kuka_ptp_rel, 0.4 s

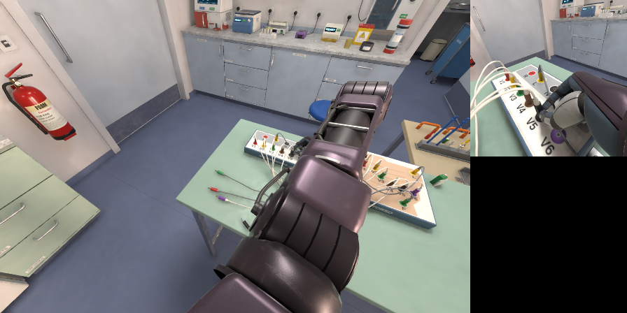R joints 9 99 -114 71 84 72 91, 161 -612 904, 58 45 -68, 63 -78 2, 0, tips 11 33 103, 14 47 104, 6 36 58, -8 34 52, -18 33 47. Torso joints 693. Base. Head -56 48. Camera 92 -71 1413, 37 -56 -74, -83 -55 0

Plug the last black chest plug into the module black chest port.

PTP_REL {A1 -0.04, A2 -0.16, A3 -0.15, A4 -0.24, A5 0.10, A6 0.18, A7 0.11}
GRIP(8.6)
SET_thumb({thumb_x -0.3, thumb_y -2.9, thumb_z 0.1})
SET_index({index_x -0.4, index_y 3.6, index_z 0.0})
SET_middle({middle_x 0.0, middle_y 0.0, middle_z 1.6})
SET_ring({ring_x 0.1, ring_y 0.3, ring_z 1.2})
SET_little({little_x -0.6, little_y -0.2, little_z 1.1})
